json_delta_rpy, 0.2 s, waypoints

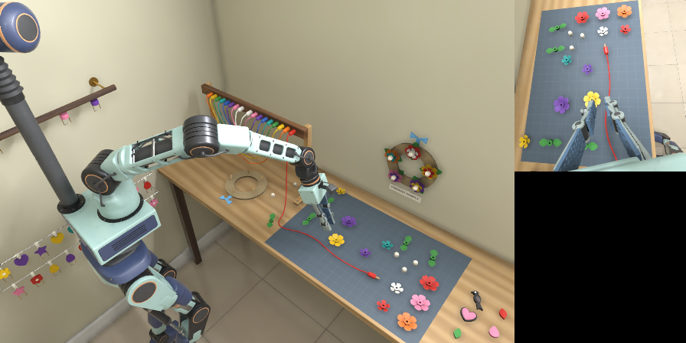R 533 -470 127, 11 -35 -93, -96 -27 -1, 21. Base. Camera -209 -976 1123, 50 58 -65, 71 -70 -7

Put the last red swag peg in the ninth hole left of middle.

{"arm": {"position": {"x": -1.9, "y": -19.9, "z": -19.6}, "rotation": {"roll": -0.4, "pitch": -0.4, "yaw": -6.0}}, "base": {"forward": 0.1, "left": 0.0, "turn_left": 0.0}}
